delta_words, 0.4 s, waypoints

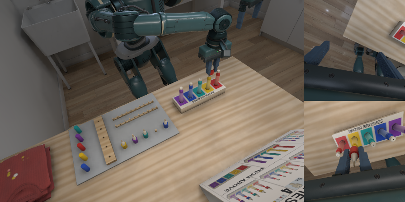R 183 486 562, 0 100 0, -93 0 -36, 20. L 373 396 767, 0 100 0, -78 0 -62, 110. Base. Camera 640, -11 75 65, 99 14 0

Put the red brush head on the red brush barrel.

R right 39 down 8 away 30 cw 1 close 9 L right 0 tipaway 0 B500500500
